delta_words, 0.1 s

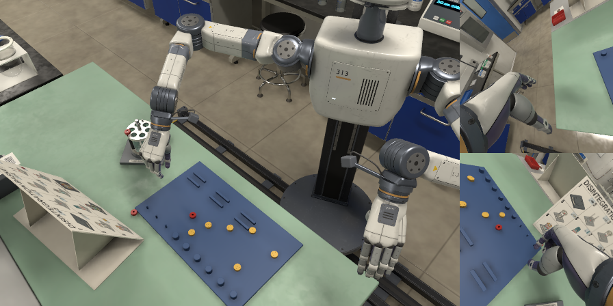R -254 885 745, 0 100 0, -37 0 -93, 15, tips 15 26 124, 15 68 126, 7 43 74, -10 40 66, -21 39 60. L 265 778 407, 0 100 0, 36 0 93, 96, tips 15 12 123, 21 -106 124, 4 -106 125, -13 -107 122, -28 -104 102. Base. Camera 1008, -4 74 67, 100 6 0

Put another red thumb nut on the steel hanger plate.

R right 39 down 25 near 48 tipaway 0 open 1t501500500i500500500m500500500r500500500l500500500 L right 0 B500500500
